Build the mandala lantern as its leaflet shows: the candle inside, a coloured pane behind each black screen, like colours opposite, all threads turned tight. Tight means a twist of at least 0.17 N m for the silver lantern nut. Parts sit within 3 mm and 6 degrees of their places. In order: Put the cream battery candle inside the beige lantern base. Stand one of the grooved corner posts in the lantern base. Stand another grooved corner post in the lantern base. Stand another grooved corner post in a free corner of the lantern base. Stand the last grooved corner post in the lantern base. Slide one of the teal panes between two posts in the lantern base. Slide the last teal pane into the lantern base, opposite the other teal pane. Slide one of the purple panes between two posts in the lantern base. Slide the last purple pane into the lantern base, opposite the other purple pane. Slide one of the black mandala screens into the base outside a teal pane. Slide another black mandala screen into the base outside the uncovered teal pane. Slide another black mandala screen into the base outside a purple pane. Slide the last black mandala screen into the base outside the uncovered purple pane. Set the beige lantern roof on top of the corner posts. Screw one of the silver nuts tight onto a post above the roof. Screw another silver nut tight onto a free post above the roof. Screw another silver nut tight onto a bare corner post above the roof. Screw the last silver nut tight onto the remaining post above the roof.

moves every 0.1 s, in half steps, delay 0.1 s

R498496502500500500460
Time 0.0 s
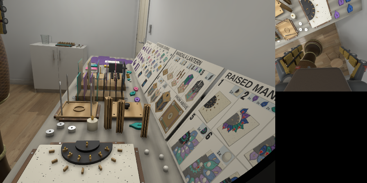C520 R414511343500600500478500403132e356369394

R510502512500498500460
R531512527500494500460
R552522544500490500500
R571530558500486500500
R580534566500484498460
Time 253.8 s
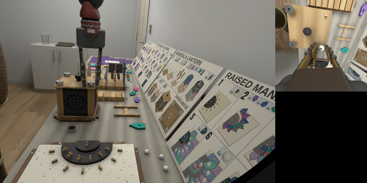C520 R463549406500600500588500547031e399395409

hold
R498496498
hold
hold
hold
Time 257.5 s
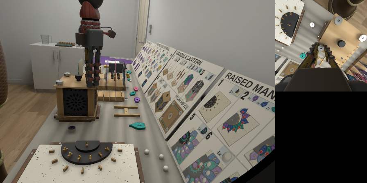C520 R463549406501600500445500583022e399395409

R497498497500566500509
R497498497500522502500
hold
R497498497500500500500
hold
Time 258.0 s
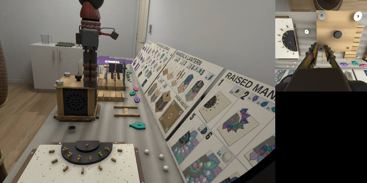C520 R463550405500600500482500598031e400396409

R498494500500492500500
R498496500500452500500
R498496500500410500500
R497496497500390500500
R497496497500388498500
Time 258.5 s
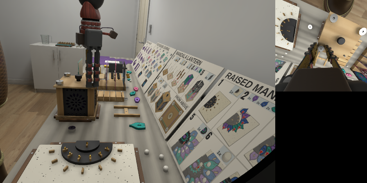C520 R463549406500600500432500573031e399395409

R497496497500388498500
R497496497500388500500
R498498498500388500500
R498498500500388500500
R498496500500388500500
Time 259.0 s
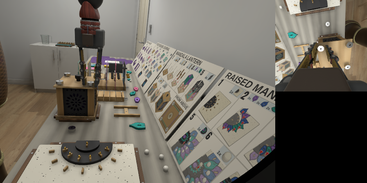C520 R463549405501600500403501476031e399395409

R498496498500388500500
R497496497500388500500
R497496497500386500500
R498496498500386500500
R498498498500388500500
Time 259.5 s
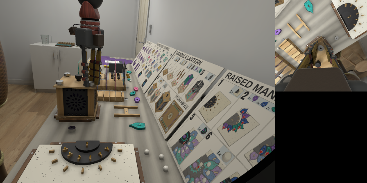C520 R463549405501600500474500403031e399395409

R498498500500388500500
R498496500500388500500
R498496500500388500500
R498496500500388500500
R498496500500388500500
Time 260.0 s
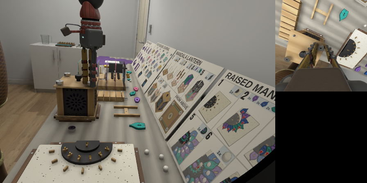C520 R463549405501600500564500423031e399395409

R498496498500388500500
R498498498500388500500
R498498500500388500500
R496496499500388500500
R496496499500396498483
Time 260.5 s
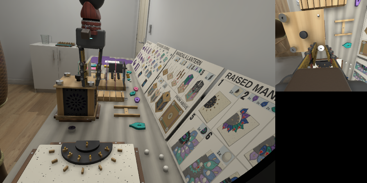C520 R463549405500600500596500529031e400396409

R496496499500434498500
R496496499500476500500
hold
hold
hold
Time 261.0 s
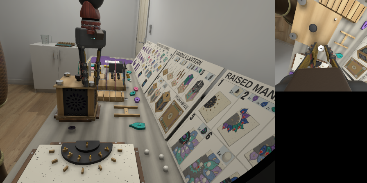C520 R463549406501600500583500556023e399395409

hold
hold
hold
hold
R498496498500508500500
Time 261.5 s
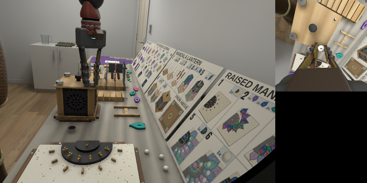C520 R463549406501600500583500556022e399395409

R498496498500548500500
R498496498500590500500
R498496498500608500500
R498496498500612500500
R498496498500612500500
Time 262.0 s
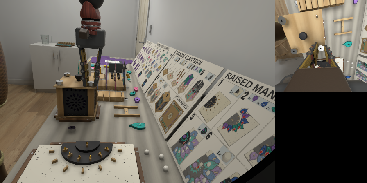C520 R463549406500600500598500482022e400396409

R498498498500612500500
R497496497500612500500
R497496497500614500500
R497496497500614500500
R497496495500612500500
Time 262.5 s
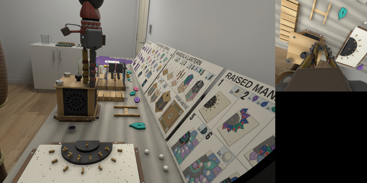C520 R463549406500600500531500405022e399395409

R497496497500612500500
R497498497500612500500
R497498497500612500500
R497498497500612500500
R497498497500612500500
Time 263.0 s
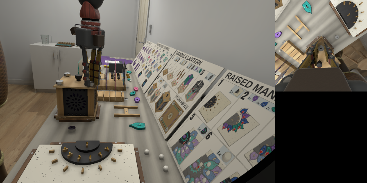C520 R463549406501600500432501427022e400395409

R497498497500612500500
R497498497500612500500
R497498497500612500500
R497498497500612500500
R497498497500612500500
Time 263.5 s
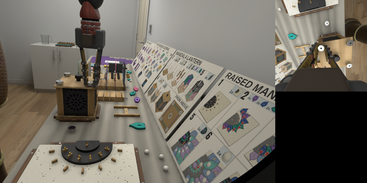C520 R463549406501600500403501524022e400395409

R497498497500614500500
R497498497500614500500
R497498497500612500500
R497498497500604500510
R497498497500564500509
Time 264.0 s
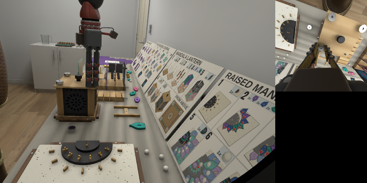C520 R463550406501600500472500596022e400395409

R497498497500522500500
hold
R496496499
R498496500500500500500
hold
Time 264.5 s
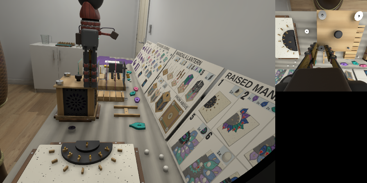C520 R463550405501600500482500598031e400395409

hold
R496496499
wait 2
R496496499500452500500
R496498499500404500500
R498498498500390500500
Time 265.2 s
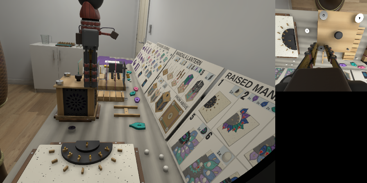C520 R463549406501600500458500591031e400395409

R498496498500388500500
R497496497500388500500
R497496497500388500500
R497496497502388500500
R498496498502388500500
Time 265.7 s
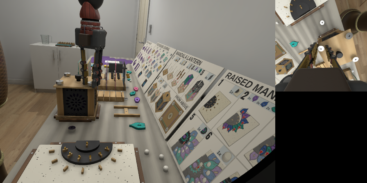C520 R463550405501600500402501519031e400395409

R498498498500388500500
R498498500500386500500
R496496499500386500500
R497496497500388500500
R498496498500388500500
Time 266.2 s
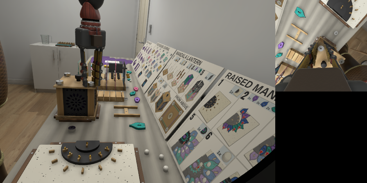C520 R463550405500600500445500416031e400395409

R498496498500388500500
R498496500500388500500
R498496500500388500500
R498496500502388500500
R498498498502388500500
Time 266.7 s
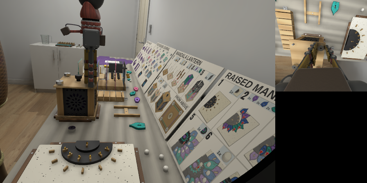C520 R463549405500600500547500412031e400395409

R498498498500388498500
R498496500500388498500
R496496499500388500500
R496496499500388500500
R498496500500388500500
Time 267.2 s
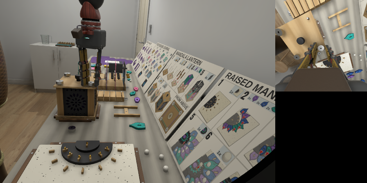C520 R463550405500600500600500498031e400396409

R498496500500396500483
R498498500500434500500
hold
R497496497
R497496497500500498500
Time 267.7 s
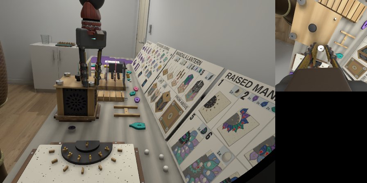C520 R463550406500600500583500556027e400396409

hold
hold
hold
hold
hold
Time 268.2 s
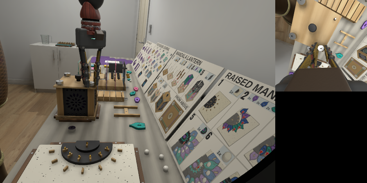C520 R463550406501600500583499556022e400395409

R496496499500508500500
R497496497500548500500
R497496497500592500500
R497496497500614500500
R497496497500618500500
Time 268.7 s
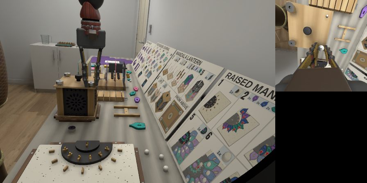C520 R463550405501600500599499512022e400395409

R497496497500616500500
R497496497500616500500
R497496497500616500500
R497496497500616500500
R497496497500616500500
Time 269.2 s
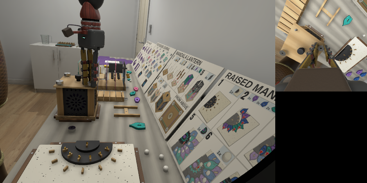C520 R463550405501600500564499423022e400395409

R497496497500618500500
R497496497500618500500
R498496498500616500500
R498496498500616500500
R497496497500616500500
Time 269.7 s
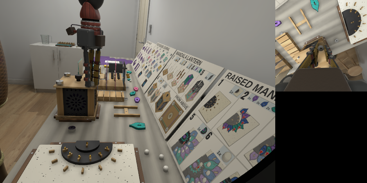C520 R463550405500600500460500408022e400396409

R497496497500616500500
R497496497498618500500
R497496497498618500500
R497496497500618500500
R497496497500618500500
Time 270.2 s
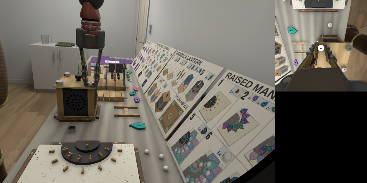C520 R463550406500600500400500504022e400396409

R495496497500612500500
R495496497498572500500
hold
hold
R497496497500502500500
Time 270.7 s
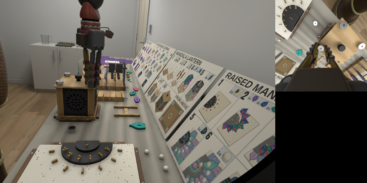C520 R463550406501600500422501563022e400395409

hold
R497496497500512500490
R497496497500538500500
R497496497500548500500
R497496497500530500500
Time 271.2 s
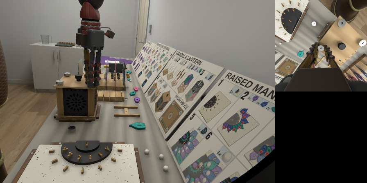C520 R463550406501600500431500573022e400395409

hold
hold
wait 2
R495496497500502500512
hold
hold
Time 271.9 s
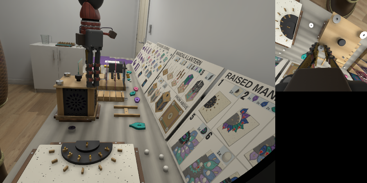C520 R463550406501600500442500581022e399395409

hold
hold
hold
hold
R500498500
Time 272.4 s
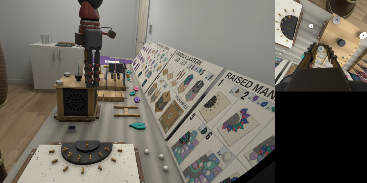C520 R463550405501600500442500582034e399395409

hold
hold
hold
R497470497500498500500
R495444495500490500500
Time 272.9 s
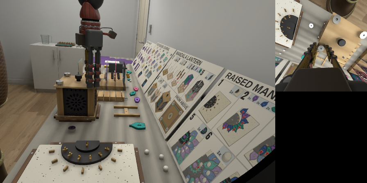C520 R463548405501600500442500581034e399394409

R491438486500458500500
R485450474500424500500
R485470464500404500500
R484488460502394502500
R482498461502390502500
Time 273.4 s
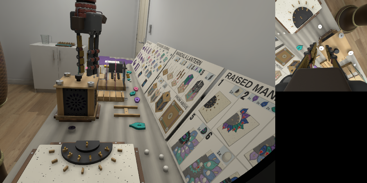C520 R460537400501600500406501534034e392388407

R484498462500390500500
R481496463500390500500
R480496461500390500500
R480498461500390500500
R482500461500390500500
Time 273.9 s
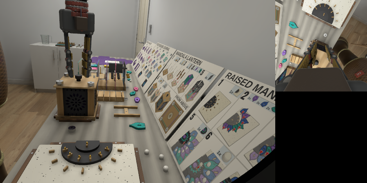C520 R456538388500600501430500428034e390387401

R483510464500392500500
R483526466500400498500
R489554477500434500500
R494578489500472500500
R497588497498492500500
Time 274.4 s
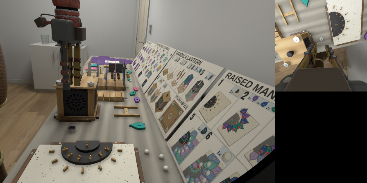C520 R453549381499600501494501400034e395394395

R498588500
R498584502500500498500
R496580501500500498500
R496564499
R498542500
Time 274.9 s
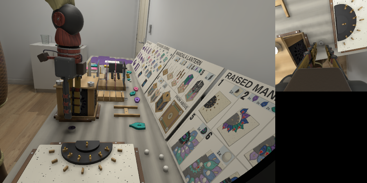C520 R452572381499600500496500400034e406410393

R500518500
hold
hold
hold
R496516499500494500500
